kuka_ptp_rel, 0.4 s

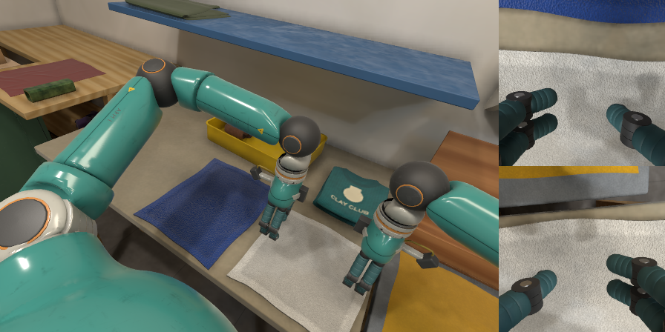R joints 123 77 -71 123 107 -93 -103, 428 -173 880, 0 0 -100, -100 3 0, 40, tips 0 -29 145, 12 28 147, -12 28 147. L joints 138 50 -84 109 -70 84 87, 432 15 880, -1 -1 -100, 100 -1 -1, 39, tips 0 29 145, 12 -28 146, -12 -27 146. Torso joints 314. Base. Camera 61 -99 1342, 68 38 -62, 55 -83 10

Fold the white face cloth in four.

R: PTP_REL {A1 -5.82, A2 -0.58, A3 -3.12, A4 1.90, A5 -6.97, A6 5.10, A7 -0.08}
L: PTP_REL {A1 -4.73, A2 -1.53, A3 -3.11, A4 1.66, A5 -6.04, A6 -4.46, A7 1.74}
L: GRIP(39.5)
SET_torso({t1 1.0})
